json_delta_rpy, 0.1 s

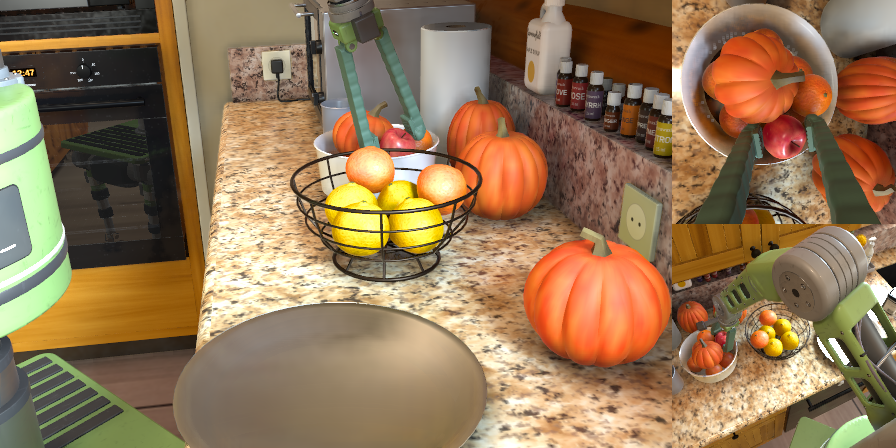R 316 644 114, 9 32 -94, 47 82 32, 59. Camera 984 -254 434, -61 69 -39, 76 65 -4

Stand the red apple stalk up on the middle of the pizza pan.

{"arm": {"position": {"x": 1.9, "y": -0.5, "z": 5.8}, "rotation": {"roll": 0.3, "pitch": -0.6, "yaw": 0.5}, "grip": 0.37}}
